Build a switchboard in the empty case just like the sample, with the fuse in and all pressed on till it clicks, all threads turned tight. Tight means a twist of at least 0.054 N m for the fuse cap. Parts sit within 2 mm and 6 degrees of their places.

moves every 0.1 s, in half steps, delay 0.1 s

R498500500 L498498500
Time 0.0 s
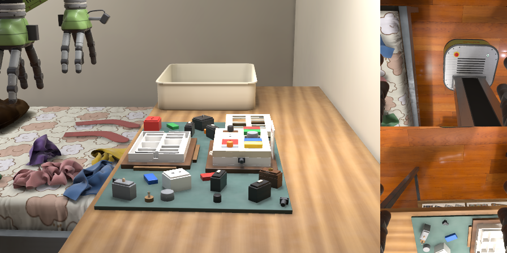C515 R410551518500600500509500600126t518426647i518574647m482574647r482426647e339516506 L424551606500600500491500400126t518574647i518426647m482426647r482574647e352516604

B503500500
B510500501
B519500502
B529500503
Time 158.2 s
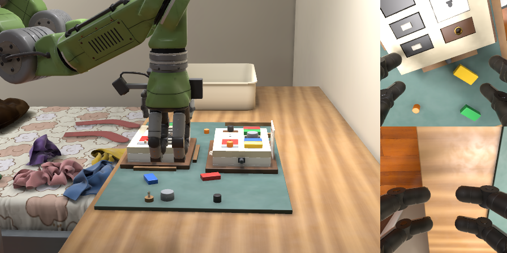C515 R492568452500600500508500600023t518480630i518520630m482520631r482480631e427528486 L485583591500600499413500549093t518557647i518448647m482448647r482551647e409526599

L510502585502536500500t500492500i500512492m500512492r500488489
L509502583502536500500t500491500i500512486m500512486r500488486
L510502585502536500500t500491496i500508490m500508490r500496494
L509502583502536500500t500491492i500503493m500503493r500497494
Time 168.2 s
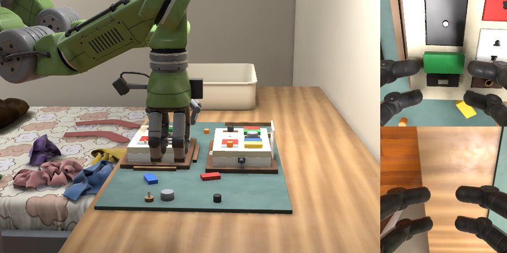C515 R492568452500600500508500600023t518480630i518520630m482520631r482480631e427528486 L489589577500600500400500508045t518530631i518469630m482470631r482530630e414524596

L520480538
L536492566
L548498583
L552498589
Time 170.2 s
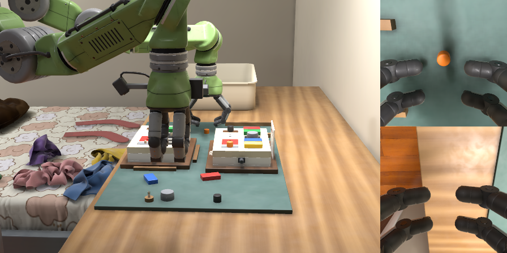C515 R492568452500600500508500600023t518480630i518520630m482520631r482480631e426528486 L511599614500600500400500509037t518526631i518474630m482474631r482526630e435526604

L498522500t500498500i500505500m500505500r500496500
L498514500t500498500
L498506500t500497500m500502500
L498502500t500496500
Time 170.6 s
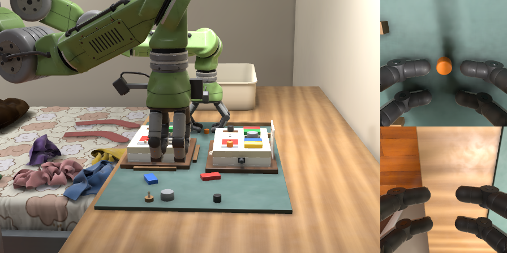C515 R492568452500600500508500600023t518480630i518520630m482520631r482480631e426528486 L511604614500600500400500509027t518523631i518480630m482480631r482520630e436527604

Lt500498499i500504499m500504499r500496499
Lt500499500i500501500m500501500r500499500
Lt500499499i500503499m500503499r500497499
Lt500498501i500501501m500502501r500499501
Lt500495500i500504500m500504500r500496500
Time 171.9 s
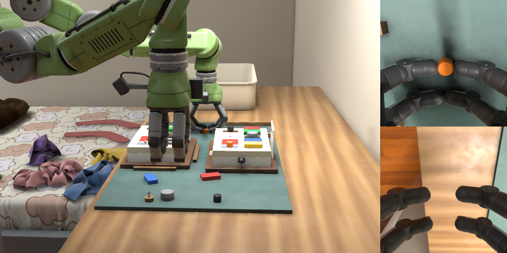C515 R492568452500600500508500600023t518480630i518520630m482520631r482480631e426528486 L512604614500600500400500509014t518516631i518487631m482492631r482508631e436527604

Lt500494498i500508497m500506496r500495496
Lt500491496i500512494m500510493r500491493
Lt500492495i500512493m500511492r500490493
L498498500t500491495i500513493m500511493r500489493
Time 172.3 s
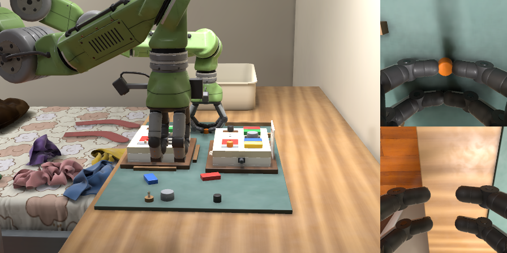C515 R492568452500600500508500600023t518480630i518520630m482520631r482480631e426528486 L512604614500600500400500509010t518514630i518488630m482495630r482506629e436527604

L498494500r500489494
L498490500
L498480500
L498466500
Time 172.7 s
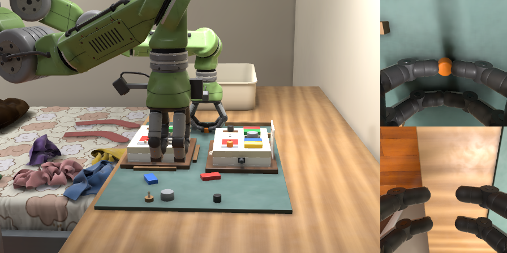C515 R492568452500600500508500600023t518480630i518520630m482520631r482480631e426528486 L512603614501600500400501509009t518513630i518488630m482495629r482506629e435527604

L496436496
L488414485
L469424457e472484485
L451452427e457494477
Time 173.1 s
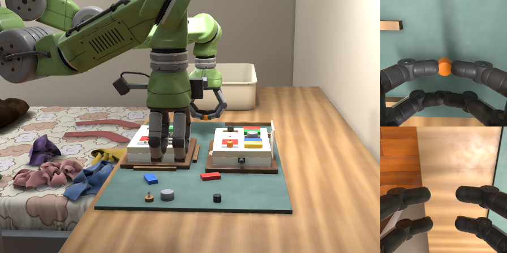C515 R492568452500600500508500600023t518480630i518520630m482520631r482480631e426528486 L511591613501600500400501509009t518513630i518488630m482495629r482506629e433524604

L439480408e449502476
L437494403
L434500401
L436502401
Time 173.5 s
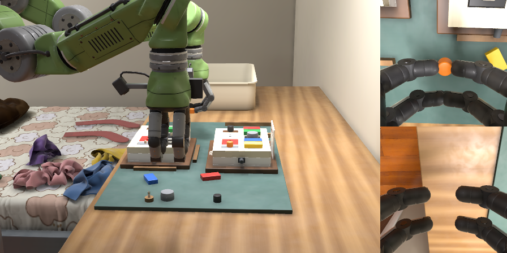C515 R492568452500600500508500600023t518480630i518520630m482520631r482480631e426528486 L500585595501600501400501509009t518513630i518488630m482495629r482506629e422523599

L437502403
L435502403
L434500401
L437500403
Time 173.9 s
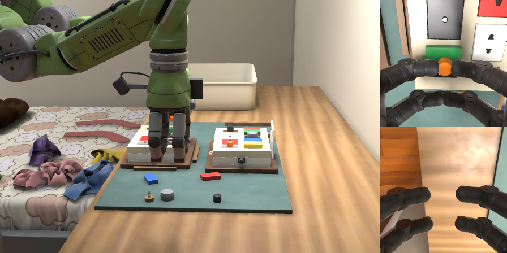C515 R492568452500600500508500600023t518480630i518520630m482520631r482480631e426528486 L487585575501600501400501509009t518513630i518488630m482495629r482506629e412523596

L439500408
L444504418
L464514446
L483524476
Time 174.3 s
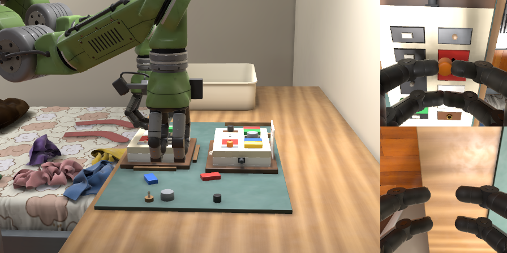C515 R492568452500600500508500600023t518480630i518520630m482520631r482480631e426528486 L475585555501600501400501509009t518513630i518488630m482495629r482506629e409521595

L493520495
hold
hold
hold
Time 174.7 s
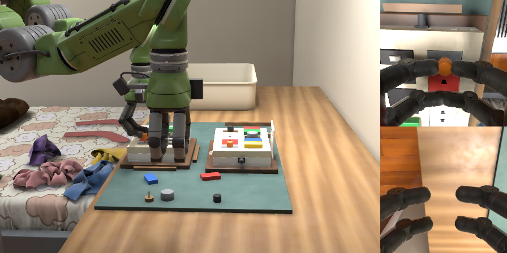C515 R492568452500600500508500600023t518480630i518520630m482520631r482480631e426528486 L473588552501600500400501509009t518513630i518488630m482495629r482506629e409522595

L498500500498502500500
L500504498
L500506500498502500500
L498508502
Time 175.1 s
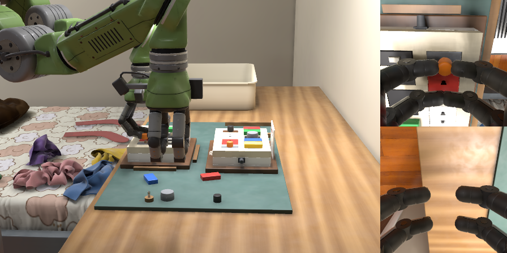C515 R492568452500600500508500600023t518480630i518520630m482520631r482480631e426528486 L473589552500600500401500510009t518513630i518488630m482495629r482506629e409523595

L498510504
L498510502
hold
hold
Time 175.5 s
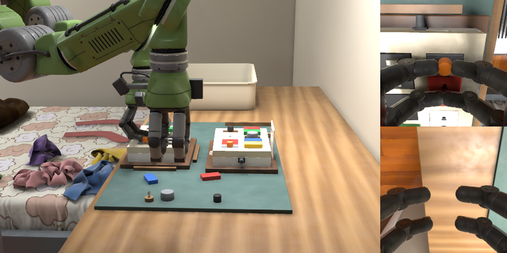C515 R492568452500600500508500600023t518480630i518520630m482520631r482480631e426528486 L473591552500600499401500511009t518513630i518488630m482495629r482506629e409523595

hold
L498506502t500488494i500519488m500516489r500484490
L498512502t500486492i500522485m500519486r500481487
L498516502
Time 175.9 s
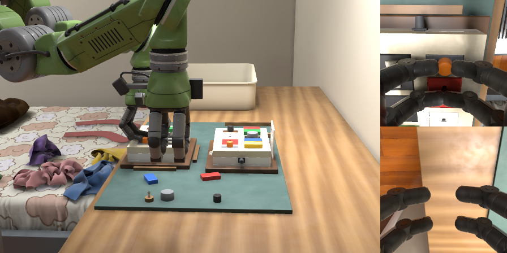C515 R492568452500600500508500600023t518480630i518520630m482520631r482480631e426528486 L473591552500600499401500511009t518513630i518488630m482495629r482506629e409524595

L496520502
hold
hold
L496510504
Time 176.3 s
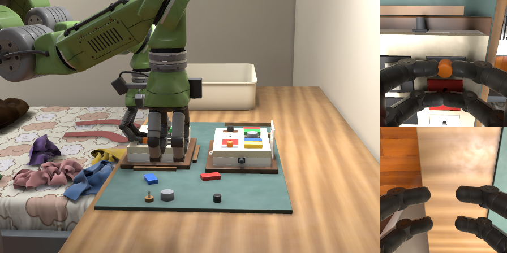C515 R492568452500600500508500600023t518480630i518520630m482520631r482480631e427528486 L474592552501600498401501511008t518513629i518489629m482495629r482505629e409524595

L496504504
L496498502
L496492502
hold
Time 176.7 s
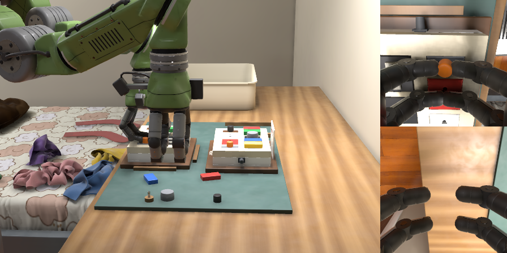C515 R492568452500600500508500600023t518480630i518520630m482520631r482480631e427528486 L474592552500600499401501511009t518513629i518488630m482495629r482505629e409524595

hold
Lt500486491
L498498502
hold
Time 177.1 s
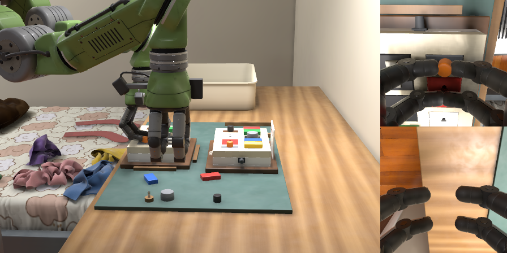C515 R492568452500600500508500600023t518480630i518520630m482520631r482480631e426528486 L473591552500600499401500511008t518512630i518488630m482495629r482505629e409523595

L498504502
L498510502
L498514502
L498516502
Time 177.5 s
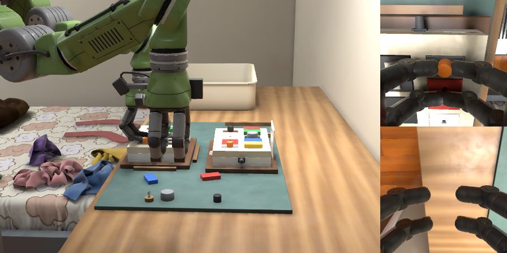C515 R492568452500600500508500600023t518480630i518520630m482520631r482480631e426528486 L473592552500600499401501511008t518512629i518488629m482495629r482505629e409524595

L496518502
L496522502
L496524502
L496522502
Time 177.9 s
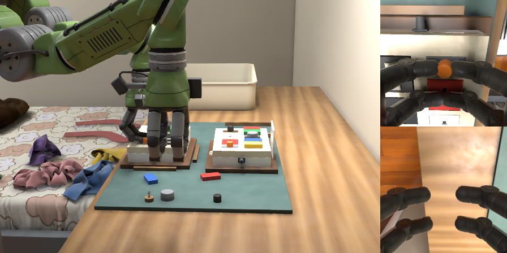C515 R492568452500600500508500600023t518480630i518520630m482520631r482480631e427528486 L474592552501600499401502510008t518512629i518488629m482495629r482506628e409524595

L496516502
L496508502
L496500502
L496494502
L496492502
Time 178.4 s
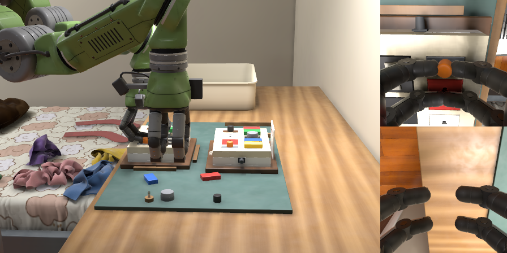C515 R492568452500600500508500600023t518480630i518520630m482520631r482480631e427528486 L474592552501600499401501511008t518512629i518488629m482495629r482505629e409524595

hold
hold
hold
L498506502
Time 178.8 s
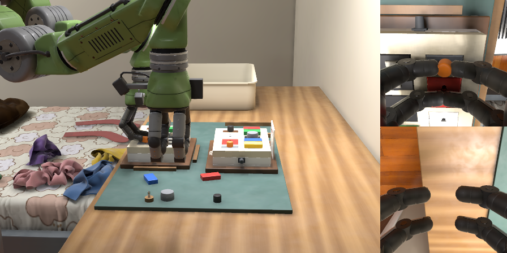C515 R492568452500600500508500600023t518480630i518520630m482520631r482480631e426528486 L473591552500600499401500511008t518512629i518488630m482495629r482505629e409523595

L498512502
L498516502
L498518502
L496524502e502514500
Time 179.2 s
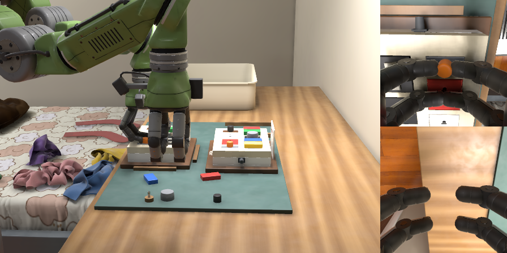C515 R492568452500600500508500600023t518480630i518520630m482520631r482480631e426528486 L474592552501600499401501511008t518512629i518488629m482495629r482505629e409524595

L496530502e500516500
L496530504e500512500
L496528504e500508500
L496520504e500504500
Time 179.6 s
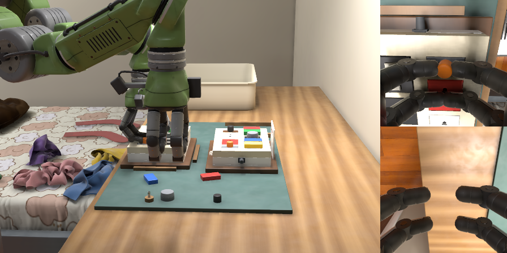C515 R492568452500600500508500600023t518480630i518520630m482520631r482480631e427528486 L474592552502600499401502511008t518512628i518489629m482495628r482506628e409525595

L496510504e500502500
L496502504e500500500
L496494504
L496492502
